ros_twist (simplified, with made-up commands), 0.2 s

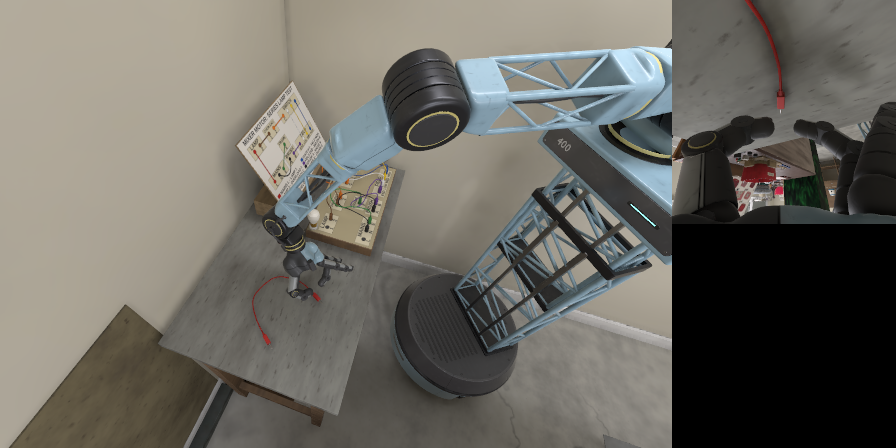R 721 -76 853, -25 37 -89, -89 -44 7, 23, tips 0 -24 158, 30 122 159, 0 22 160, -30 122 160. Base. Camera 820 333 1732, -20 -58 -79, -96 26 6

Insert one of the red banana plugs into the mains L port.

twist: {linear: {x: -0.002, y: 0.000, z: -0.071}, angular: {x: 0.00, y: 0.00, z: 0.14}}
gripper: {position: 0.023}
thumb: {thumb_x: 0.000, thumb_y: 0.000, thumb_z: 0.000}
index: {index_x: 0.000, index_y: 0.000, index_z: 0.000}
middle: {middle_x: 0.000, middle_y: 0.000, middle_z: 0.000}
ring: {ring_x: 0.000, ring_y: 0.000, ring_z: 0.000}
cmd_vel: {linear: {x: 0.000, y: 0.000}, angular: {z: 0.00}}
